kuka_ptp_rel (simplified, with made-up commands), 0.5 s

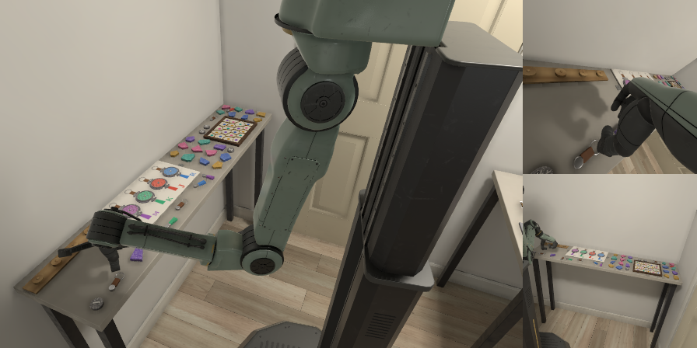R joints -14 5 105 -35 -94 66, 568 11 34, 5 2 -100, 52 -85 1, 22, tips 22 27 129, 22 85 131, 8 52 90, -13 49 80. Torso joints 714. Base. Camera 79 523 787, 13 -79 -60, -98 -18 3

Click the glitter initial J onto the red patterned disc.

PTP_REL {A1 -14.09, A2 2.43, A3 -3.66, A4 -3.11, A5 -5.91, A6 6.38}
